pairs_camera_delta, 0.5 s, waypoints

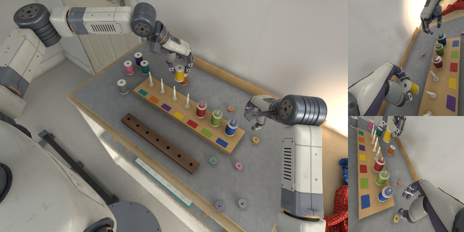R 259 16 662, 2 57 82, -11 -82 57, 33, tips 15 23 124, 23 71 125, 6 71 126, -10 40 66, -22 39 59. L 21 -172 745, 2 57 82, -99 14 -8, 28, tips 15 -25 124, 23 -69 125, 7 -68 125, -10 -41 57, -22 -40 52. Camera 672, -2 -57 -82

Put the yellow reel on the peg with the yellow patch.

R: position x=+39 y=+52 z=+40 rotation rx=+0.0 ry=+0.1 rz=-0.1 grip=+1 thumb thumb_x=+0 thumb_y=-1 thumb_z=+0 index index_x=+0 index_y=+0 index_z=+0 middle middle_x=+0 middle_y=+0 middle_z=+0 ring ring_x=+0 ring_y=+0 ring_z=+0 little little_x=+0 little_y=+0 little_z=+0 | L: position x=+29 y=+54 z=-56 rotation rx=-0.5 ry=-0.8 rz=-1.2 grip=-15 thumb thumb_x=+1 thumb_y=-11 thumb_z=-3 index index_x=-1 index_y=+4 index_z=-1 middle middle_x=+0 middle_y=+6 middle_z=-2 ring ring_x=-1 ring_y=-2 ring_z=-2 little little_x=+0 little_y=-2 little_z=-2
